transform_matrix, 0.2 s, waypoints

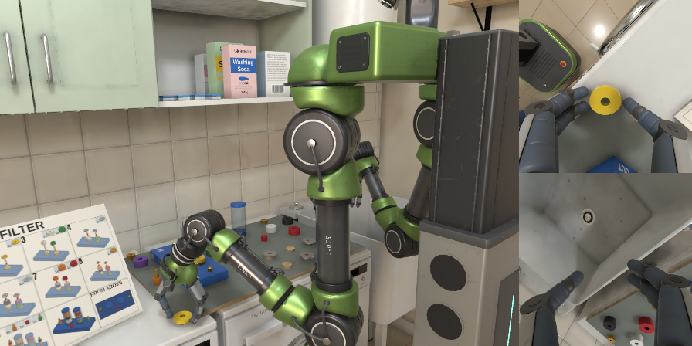R 535 -422 127, 18 -16 -97, -73 64 -24, 62, tips 0 -40 146, 12 39 147, -12 39 147. L 377 394 24, 0 0 -100, 75 66 0, 48, tips 0 34 145, 12 -32 146, -12 -32 147. Base. Camera -416 737 546, 79 -58 -21, -60 -80 -3
right matrix: -0.655 -0.733 0.181 0.535 -0.755 0.637 -0.155 -0.422 -0.002 -0.238 -0.971 0.127; gripper: 0.062; thumb: 0.000 -0.040 0.146; index: 0.012 0.039 0.147; middle: -0.012 0.039 0.147
left matrix: -0.664 0.748 -0.002 0.377 0.748 0.664 -0.002 0.394 0.000 -0.003 -1.000 0.024; gripper: 0.048; thumb: 0.000 0.034 0.145; index: 0.012 -0.032 0.146; middle: -0.012 -0.032 0.147
base: 0.000 0.000 0.000

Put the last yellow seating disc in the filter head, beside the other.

right matrix: -0.655 -0.733 0.182 0.535 -0.755 0.637 -0.154 -0.422 -0.003 -0.238 -0.971 0.127; gripper: 0.063; thumb: 0.000 -0.041 0.146
left matrix: -0.664 0.748 -0.002 0.376 0.748 0.664 -0.001 0.394 0.000 -0.002 -1.000 0.022; gripper: 0.040; thumb: 0.000 0.030 0.145; index: 0.012 -0.027 0.146; middle: -0.012 -0.027 0.147
